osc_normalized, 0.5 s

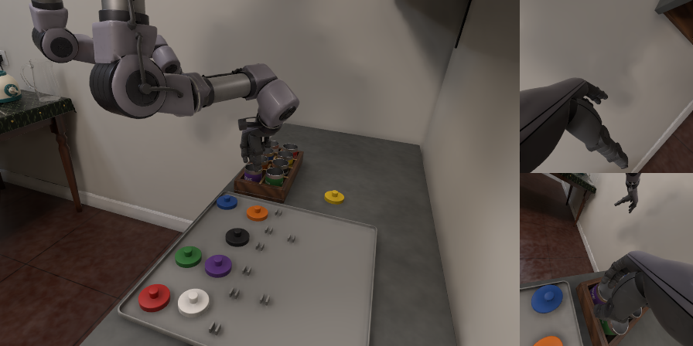R 317 -212 106, 1 0 -100, 37 93 0, 40, tips 15 19 125, 23 74 126, 5 74 126, -11 40 66, -27 38 59. L 454 349 131, 1 45 -89, -96 -26 -14, 96, tips 15 12 123, 26 -105 124, 5 -106 125, -16 -106 122, -40 -102 103. Base. Camera -246 -786 503, 64 61 -47, 71 -70 5

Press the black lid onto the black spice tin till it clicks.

[-0.538, -0.415, -0.150, -0.003, 0.002, -0.423, 0.58, 0.003, 0.025, -0.006, 0.000, -0.030, -0.006, 0.000, -0.025, -0.009, 0.000, 0.000, 0.000, 0.003, 0.001, -0.001, 0.000, 0.000, 0.000, 0.000, 0.000, 0.000, -1.00, 0.000, 0.000, 0.000, 0.000, 0.000, 0.000, 0.000, 0.000, 0.000, 0.000, 0.000, 0.000, 0.000, 0.000, 0.000, 0.000, 0.000, 0.000]
